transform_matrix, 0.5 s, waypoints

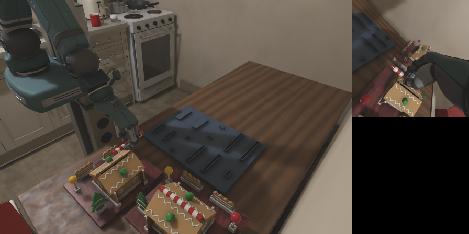R 8 525 1020, -1 0 -100, -6 100 0, 8, tips 15 34 124, 23 57 125, 6 58 125. Base. Camera 245 940 1456, -57 -55 -61, -70 72 0
matrix: -0.998 -0.064 -0.005 0.008 -0.064 0.998 0.001 0.525 0.005 0.002 -1.000 1.020; gripper: 0.008; thumb: 0.015 0.034 0.124; index: 0.023 0.057 0.125; middle: 0.006 0.058 0.125
base: 0.000 0.000 0.000

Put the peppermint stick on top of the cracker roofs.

matrix: -0.998 -0.062 -0.003 0.008 -0.062 0.998 0.000 0.526 0.003 0.000 -1.000 1.020; gripper: 0.000; thumb: 0.015 0.043 0.122; index: 0.022 0.053 0.124; middle: 0.006 0.054 0.123
base: 0.075 0.000 0.001
